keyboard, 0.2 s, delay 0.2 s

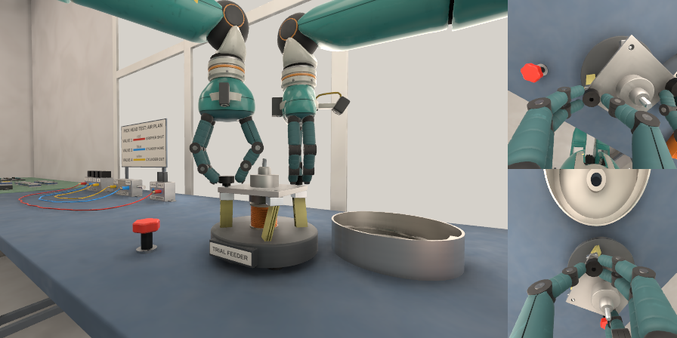R 78 17 394, 1 100 0, -7 0 -100, 16, tips 0 -17 145, 12 16 146, -12 17 146. L -43 15 368, 0 100 0, 100 0 1, 24, tips 0 21 145, 12 -20 147, -12 -20 146. Base. Camera 145, 0 2 100, 100 0 0

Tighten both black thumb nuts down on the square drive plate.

R> d1 e24 x15 L> a1 r1 w1 q25 z2 thumb 0 1 0
